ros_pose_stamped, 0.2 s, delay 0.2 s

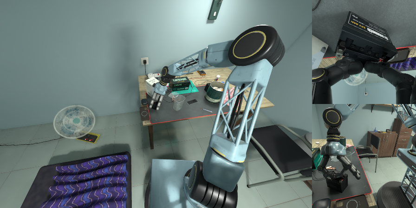R 667 244 841, -5 39 -92, -100 0 5, 2, tips 0 -14 158, 30 120 162, 0 11 160, -30 121 160. Base. Head 2 48. Camera 19 206 1497, 67 2 -74, 3 -100 0
pose: {position: {x: 0.6668, y: 0.2439, z: 0.8410}, orientation: {x: -0.688, y: 0.697, z: 0.158, w: 0.123}}
gripper: {position: 0.0016}
thumb: {thumb_x: 0.0000, thumb_y: -0.0143, thumb_z: 0.1578}
index: {index_x: 0.0303, index_y: 0.1196, index_z: 0.1616}
middle: {middle_x: 0.0000, middle_y: 0.0106, middle_z: 0.1603}
ring: {ring_x: -0.0303, ring_y: 0.1207, ring_z: 0.1601}
base: {forward: 0.0000, left: 0.0000, turn_left: 0.000}
head: {pan: 0.034, tilt: 0.839}

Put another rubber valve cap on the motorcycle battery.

pose: {position: {x: 0.6670, y: 0.2440, z: 0.8461}, orientation: {x: -0.688, y: 0.697, z: 0.158, w: 0.123}}
gripper: {position: 0.0000}
thumb: {thumb_x: 0.0000, thumb_y: -0.0121, thumb_z: 0.1569}
index: {index_x: 0.0303, index_y: 0.1121, index_z: 0.1673}
middle: {middle_x: 0.0000, middle_y: 0.0058, middle_z: 0.1586}
ring: {ring_x: -0.0303, ring_y: 0.1102, ring_z: 0.1683}
base: {forward: -0.0001, left: 0.0000, turn_left: 0.000}
head: {pan: 0.035, tilt: 0.839}
